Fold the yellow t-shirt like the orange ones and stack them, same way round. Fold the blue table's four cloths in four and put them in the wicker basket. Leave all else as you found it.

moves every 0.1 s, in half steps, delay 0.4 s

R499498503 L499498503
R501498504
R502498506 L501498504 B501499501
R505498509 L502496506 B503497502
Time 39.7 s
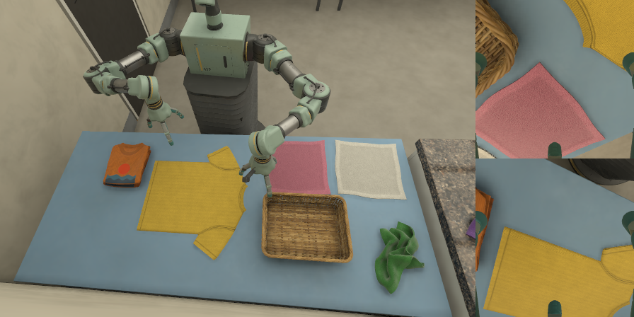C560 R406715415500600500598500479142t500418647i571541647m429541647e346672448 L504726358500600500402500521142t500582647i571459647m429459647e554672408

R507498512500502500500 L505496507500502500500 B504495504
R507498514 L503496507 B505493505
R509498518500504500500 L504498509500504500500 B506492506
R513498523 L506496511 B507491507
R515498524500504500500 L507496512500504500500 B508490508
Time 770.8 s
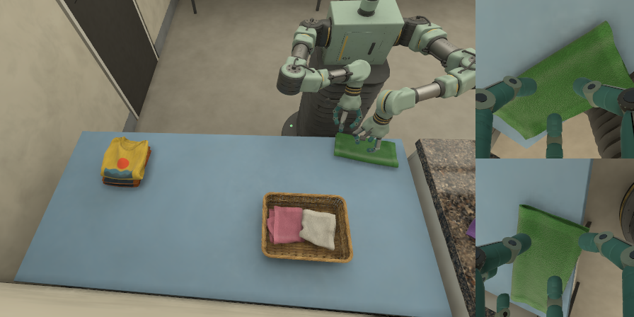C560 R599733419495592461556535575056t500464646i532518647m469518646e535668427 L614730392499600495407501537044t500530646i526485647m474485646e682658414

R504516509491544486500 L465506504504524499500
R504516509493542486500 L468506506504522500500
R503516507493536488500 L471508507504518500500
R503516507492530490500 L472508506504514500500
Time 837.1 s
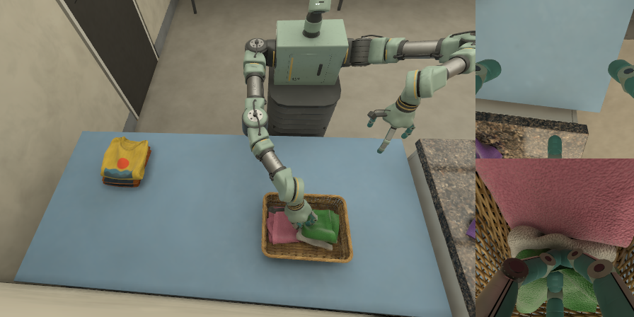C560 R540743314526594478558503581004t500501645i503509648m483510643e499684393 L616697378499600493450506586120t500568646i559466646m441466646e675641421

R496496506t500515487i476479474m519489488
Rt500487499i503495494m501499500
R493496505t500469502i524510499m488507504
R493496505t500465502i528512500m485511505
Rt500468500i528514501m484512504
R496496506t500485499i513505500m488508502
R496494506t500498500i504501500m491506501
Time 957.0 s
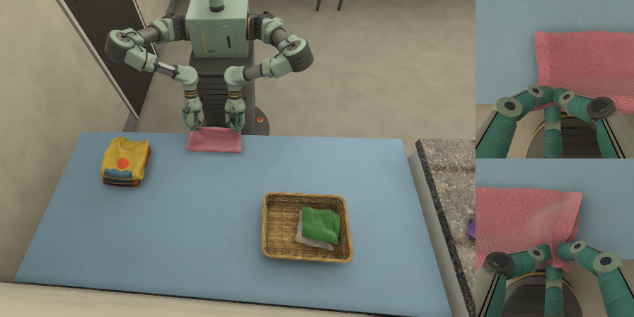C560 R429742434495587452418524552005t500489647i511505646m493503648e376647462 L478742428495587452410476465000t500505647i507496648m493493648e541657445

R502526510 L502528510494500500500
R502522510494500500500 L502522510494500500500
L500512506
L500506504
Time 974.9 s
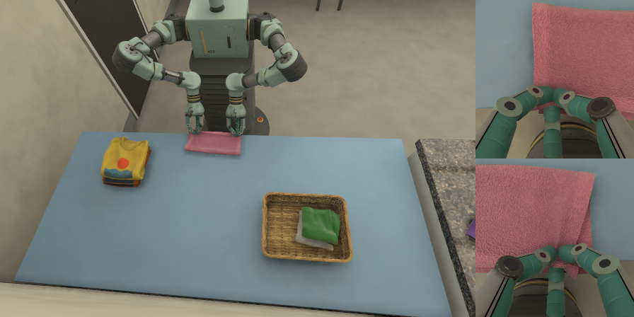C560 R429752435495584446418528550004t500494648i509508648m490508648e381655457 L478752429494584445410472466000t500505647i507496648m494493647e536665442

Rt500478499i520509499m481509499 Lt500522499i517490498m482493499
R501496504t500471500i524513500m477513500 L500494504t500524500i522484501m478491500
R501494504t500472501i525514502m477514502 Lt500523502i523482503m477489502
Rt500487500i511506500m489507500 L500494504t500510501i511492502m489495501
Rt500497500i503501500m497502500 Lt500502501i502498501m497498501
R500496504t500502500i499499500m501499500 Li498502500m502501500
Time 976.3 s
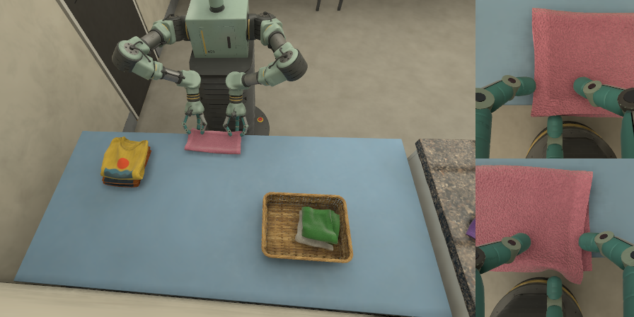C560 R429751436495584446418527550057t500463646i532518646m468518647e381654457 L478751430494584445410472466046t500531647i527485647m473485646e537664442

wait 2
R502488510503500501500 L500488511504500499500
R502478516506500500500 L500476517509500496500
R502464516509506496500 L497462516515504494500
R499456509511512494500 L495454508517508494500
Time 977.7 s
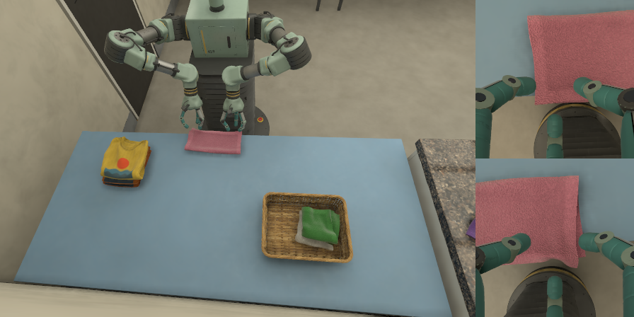C560 R428740437495589455426527562057t500463646i532518646m468518647e375647462 L476740430497591459406483469046t500531647i527485647m473485646e539653445

hold
hold
hold
R499496498500496500500t500504500i496498500m504497500 L501498502499494503500t500505500i505497500m495497500
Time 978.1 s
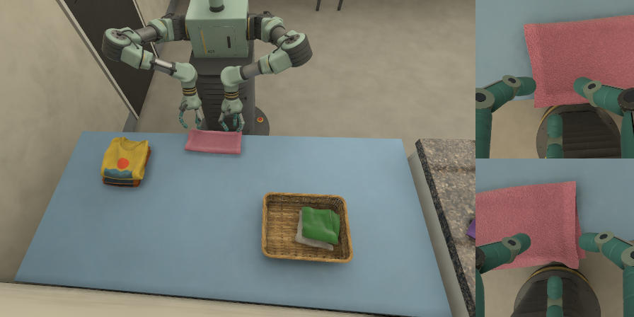C560 R428738435495590456429528564057t500463646i532518646m468518647e373646464 L475738428496593463406484471046t500531647i527485647m473485646e540651446

R500496494503494501500e497496503 L503498503499488503500
R498494490505490502500t500504500i496498500m504497500e496494506 L505496502500484506500t500505500
R499494485505488502500t500500501i499500500m501500500e498492505 L505496502500480506500t500502500
R498494484506486504500t500508498i489494497m511494497e498492505 L505496502499478509500
R500492483506486504500t500503500i498499500m502499500e497496503 L506496504499474509500
R501494480508484504500t500510497i489494496m511493496e499498503 L506496504498472511500
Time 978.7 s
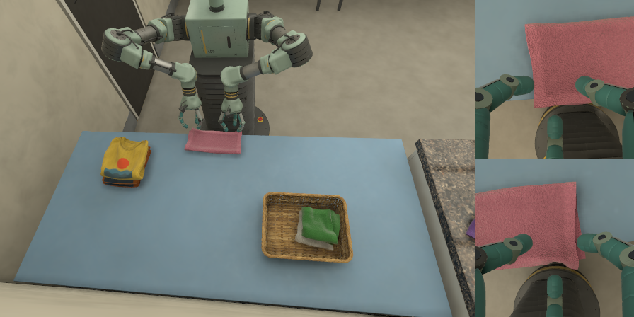C560 R428738435496590457428527564051t500466646i530517646m471517647e372646464 L475738428496593463406484469053t500534647i530483647m470483646e540652446

R503494480508482504500t500498501i503502501m496502501e496500501 L506496504500470511500
R502494478508482505500 L508496504499468513500
R504494477508480505500 L508496504499466513500
R506494476510480505500i503501501m497502501 L508496504499464513500
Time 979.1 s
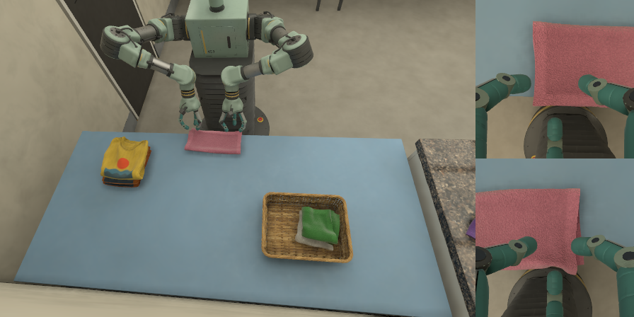C560 R428737432497591459423524560038t500472646i523513645m478513645e372644465 L476738428497592462411480458057t500536647i532482647m468482646e541653446

R508492476510478505500 L507496506499464513500
R507492474510478505500 L507496506499462515500
R510492475510476505500 L507496506499462515500
R512494474511476507500 L508496504499460515500
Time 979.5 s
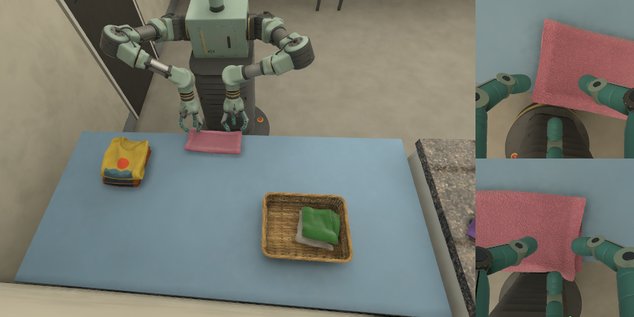C560 R428737429498593463418520554041t500471646i524514646m476514646e372643465 L477737428497592461420475446057t500536647i532482647m468482646e543654446

R514494474511476507500 L508498504499458515500
R516496475511474507500 L508498504499456515500
R518496474511474507500 L507498506498454518500
R519496476513474506500 L506498504498454518500
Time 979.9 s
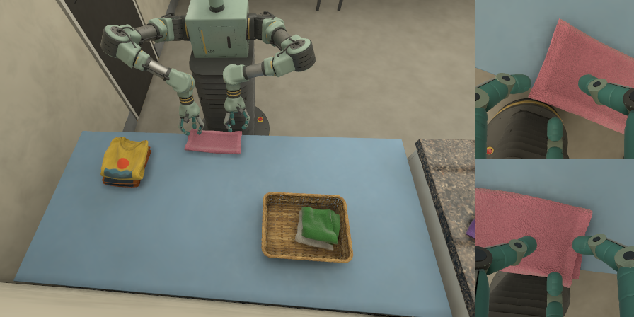C560 R429736425500595469411514543044t500470647i526515646m474515646e373643465 L478737429498592460437468429057t500536647i532482647m468482646e544657446

R519496478513474506500 L504498505498454518500
R520496480513472506500 L504498505500454517500e503516497
R523496481512472508500 L504498505498454518500
R523496481511472507500 L502496506498454518500
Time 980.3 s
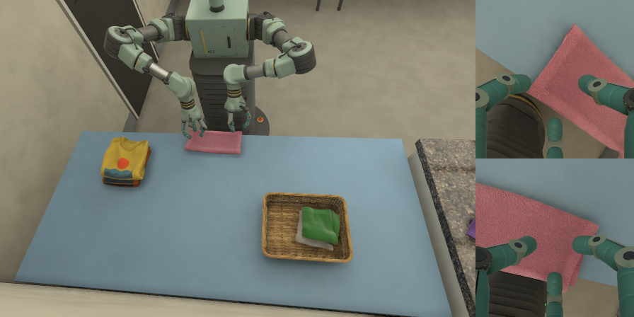C560 R432736420500597475405508531044t500470647i526515646m474515646e377644463 L480737429499592460459463417057t500536647i532482647m468482646e546660445

R525496482510474505500 L502498506497454520500
R530498482510474503500 L502498506497454520500
R532498484509476501500 L502500506495456521500
R539500483509474501500 L502500506494456519500
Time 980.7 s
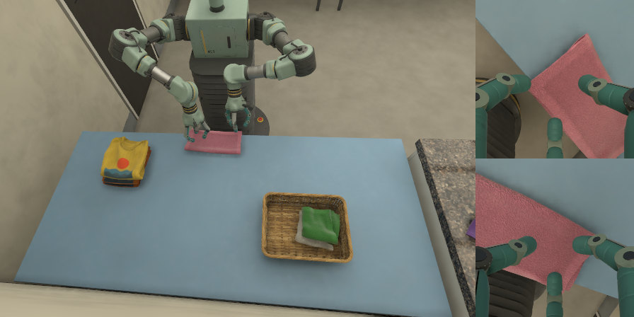C560 R435736417500598483402503517044t500470647i526515646m474515646e382645461 L481737429501591459485460410057t500536647i532482647m468482646e546662445

R540500483509476501500 L502502506494458519500
R545500483509476501500 L500502504494458519500
R547500482508476499500 L500504504495458521500
R549502484508476499500 L500506504494458519500
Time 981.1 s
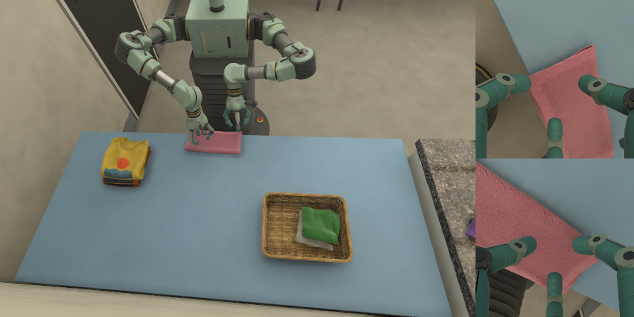C560 R439736414500599488400500503044t500470647i526515646m474515646e387647458 L481737430501591458512458410057t500536647i532482647m468482646e547665445

R551502483506476500500 L500506506494458519500
R550504485507476502500 L500506506494458519500
R550504485507476502500 L500506504494458519500
R549502488508476499500 L500506504494458519500
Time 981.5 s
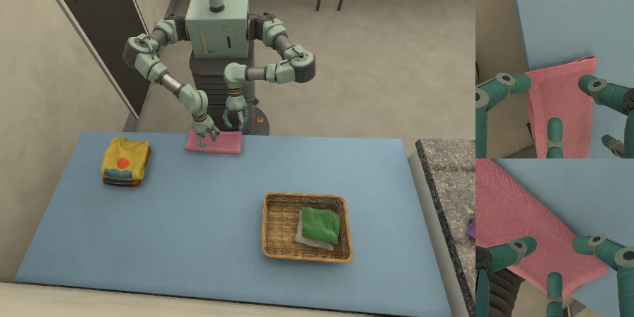C560 R446736411501600494401500489044t500470647i526515646m474515646e394650455 L481738430501590456537459417057t500536647i532482647m468482646e547669444

R549504488508478499500 L500506504494460519500e497518497
R545504489506478500500 L499506503494462519500e493508498
R543504490506480500500 L499506503494464517500e490498497
R540504493504484500500 L499506503495470515500
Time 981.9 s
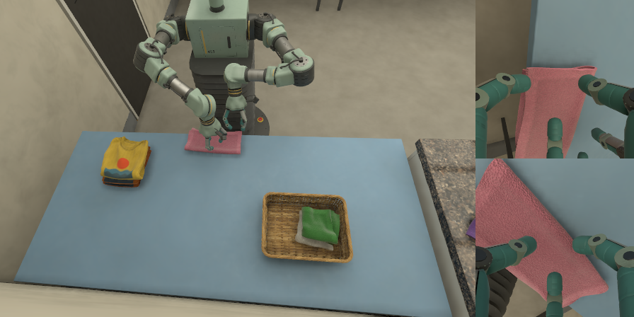C560 R454737408501600498403500476044t500470647i526515646m474515646e403654453 L481739431502589454560462430057t500536647i532482647m468482646e547673443

R538504494502488499500 L499506503496476512500
R535508497502492499500 L497508503497482510500
R534510500500494500500 L497510503498484507500
R532510501500494500500 L497510503498484507500
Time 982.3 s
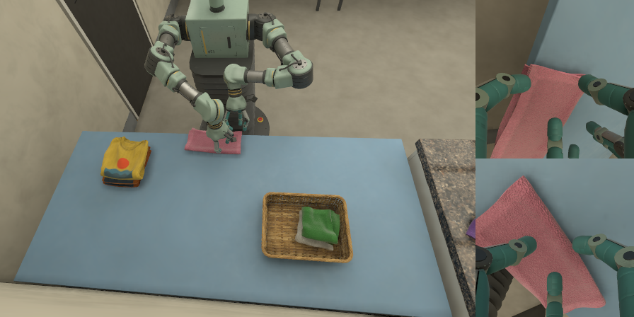C560 R462738406501600503407502464044t500470647i526515646m474515646e412659451 L481741431503588452577467446057t500536647i532482647m468482646e546675443

R533512503500494500500 L499510503498486507500
R530512501500494500500 L499510503498486507500
R529512504502494499500 L499510503498488507500
R527512503500494500500 L496510501498488505500
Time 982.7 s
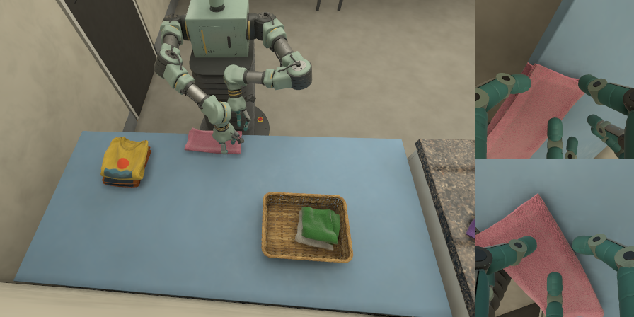C560 R468739404501600505409503459044t500470647i526515646m474515646e420662451 L482742431504587451585471456057t500536647i532482647m468482646e545676442

R524512506 L496510501498488505500
R521512505499496498500 L497508503498490505500
R519510506499496498500 L499508503498490505500
R518508504 L499506503500492504500
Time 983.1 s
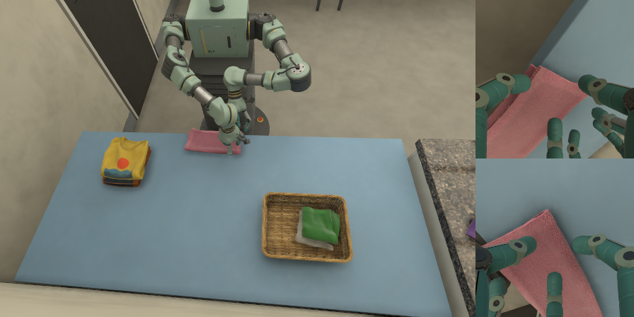C560 R473742404500600505410502456044t500470647i526515646m474515646e426665451 L482744431504587450589475463057t500536647i532482647m468482646e545679442

R517506504500496500500 L499506503499492503500
R510504505
hold
hold
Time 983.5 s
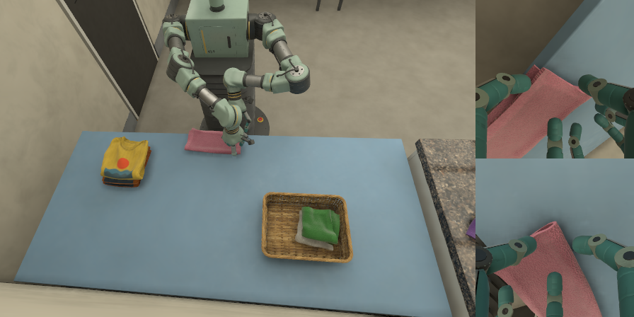C560 R477744404501600505411503454044t500470647i526515646m474515646e429668451 L481746431505586450592477469057t500536647i532482647m468482646e544681442

hold
hold
hold
hold
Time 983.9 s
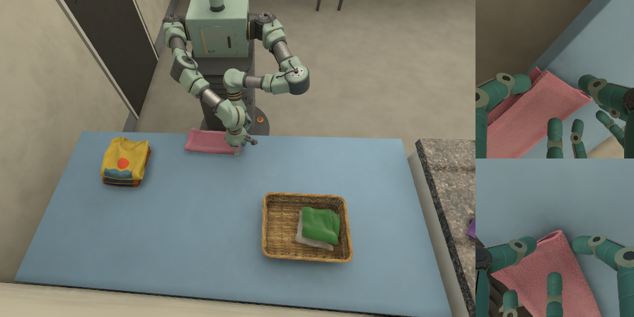C560 R480745404501600505412503452044t500470647i526515646m474515646e432669452 L481747431505586450594478472057t500536647i532482647m468482646e544682442

R496496506 L496498501
hold
hold
R497496503
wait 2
R497504503 L497504503e499496498
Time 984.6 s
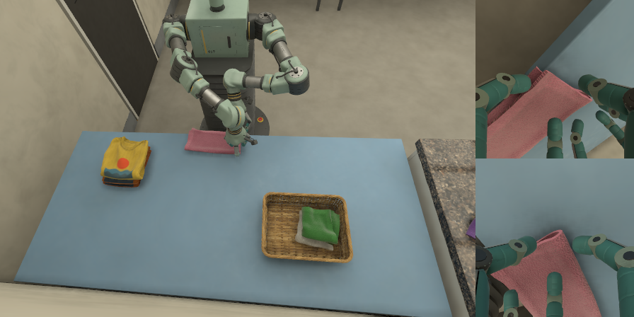C560 R480745405500600505412503452044t500470647i526515646m474515646e432669452 L481747431505586450594478472057t500536647i532482647m468482646e543682442

R496510506 L497510503e495496498
R494518507 L495520504500498500500e490496495
R492520507 L494526502e490498495
R493524505 L494530500e490500495
R495526504 L494530500e488500496
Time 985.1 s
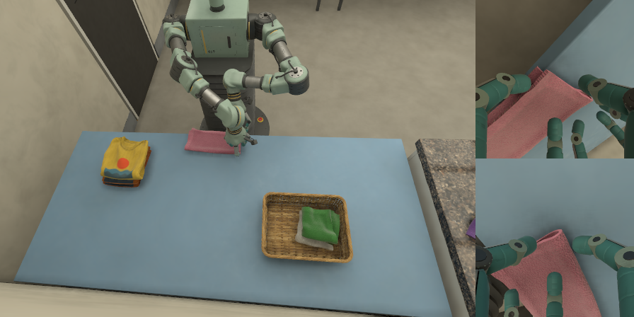C560 R480745405501600505412503452044t500470647i526515646m474515646e432669452 L481748431505586450594478472057t500536647i532482647m468482646e543682442

R497526503 L496528500e490504495
R500522504 L497522499e495502498
L498514501e497502499
hold
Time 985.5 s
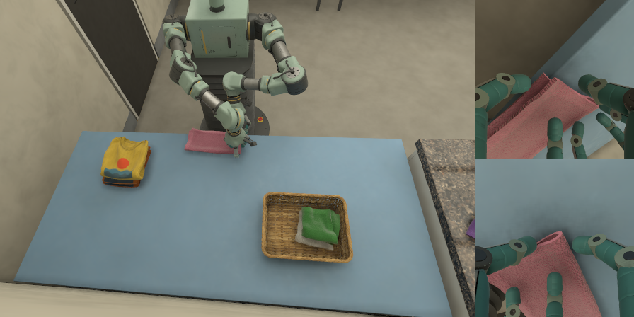C560 R479749405501600505412503452044t500470647i526515646m474515646e431671451 L480752431506586450594478473057t500536647i532482647m468482646e541681441

hold
R497498503
hold
Lm501500501
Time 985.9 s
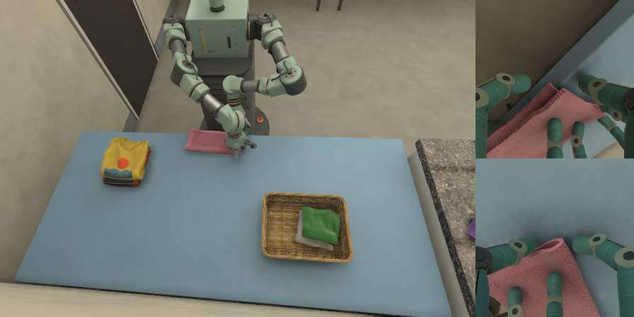C560 R479753405501600505412503452044t500470647i526515646m474515646e431674451 L480756430506586450594478473057t500536647i532482647m468482646e539681441

R497500503
R497502503
R497504503
R497504503m500500501
R497504503 Lm501499500
L498498501500500500500m501499499
R499504503
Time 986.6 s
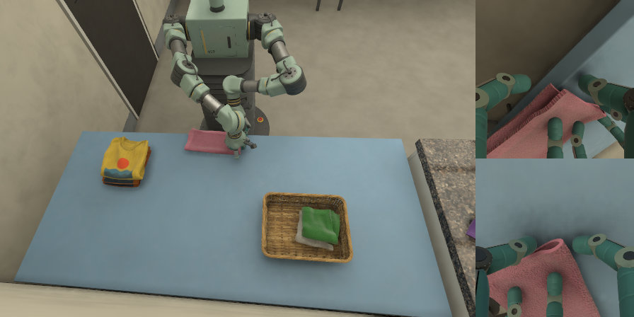C560 R479753405501600505412503452044t500470647i526515646m474515646e431674451 L480756431505586450594478473057t500536647i532482647m468482647e539681441

Rm499501501
hold
Lm501499500
Rm499502501
hold
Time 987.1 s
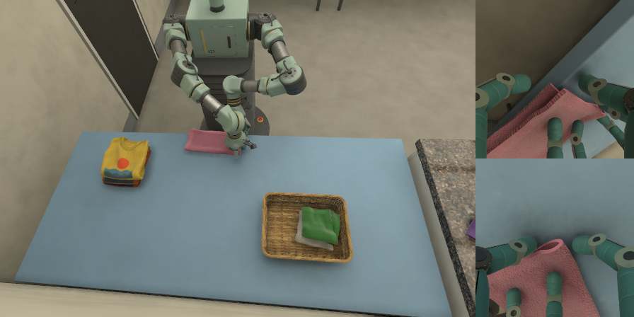C560 R479754405500600505412503452043t500470647i526515646m474514646e431674451 L480756430505586450594478473057t500536647i532482647m468482646e539681441

hold
R498504507t500505500i496498500m504498500 L499498503t500495500i496502500m504502500
R497504510
R498504511t500505500m504498500 L498496505t500495500i496502500
R500502511t500505500i496498500m504498500 Lt500495500i496503500m504502500
R500502511t500505500 L500494504t500495500i496503500m505502500
R502502510t500505500i497498501m503498501 L500494504t500495500i496503500
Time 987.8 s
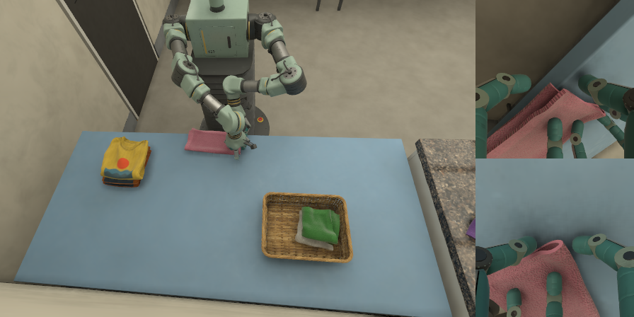C560 R479754405500600505412503452043t500471647i526514646m474514646e432675451 L480756430505586450594478473056t500535647i531482647m469482646e539681441

R500502511t500505500i496498500 Lt500495500i496502500m505502500
R500502511t500505500i496498500m502498501 L500496504t500495500i496502500m506502500
R500504511t500505500i495497500m503497501 L500496504t500495500i496502500
R500504511t500505500i496498500 L500496504t500495500i496502500m506502500
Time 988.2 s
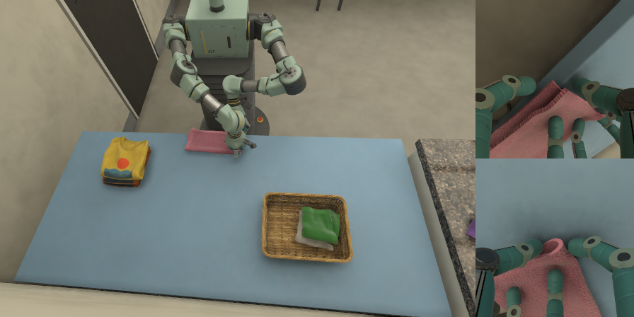C560 R479754406500600505412503452031t500478647i521512646m479513646e431674451 L480756431505586450594478473045t500529647i526485647m470484647e539681441

R502504510t500505500i496498500m502497501 L500494504t500495500i496502500m506503499
R502504512t500505500i495497500m503497501 Lt500495500i496502500m507503499
R502504512t500505500 L500494504t500495500i496502500m507503499
R500504513t500506500i495497500m498500501 Lt500495500i495503500
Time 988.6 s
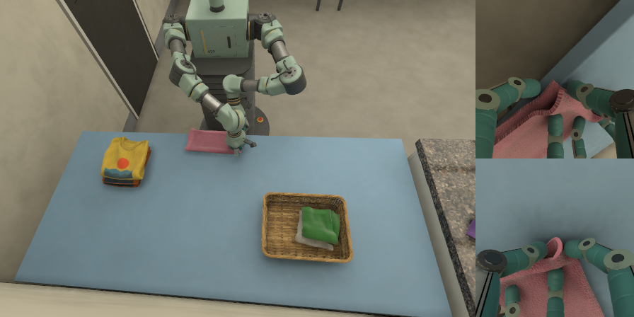C560 R479754407500600505412503452023t500483647i518510646m482512646e430673451 L480755431505586450594478473036t500523647i522487647m474486647e539681441

R500504511t500507499i495497499 L498494505t500495500i495503500m506502500
R500504511t500508499i494496499 Lt500494500i495503500m506502500
R500504511t500503499i493496499 Lt500494500i495503500m506503500
R499504513t500504498i496497498m499498500 L500496504t500494500i495503500m507503499
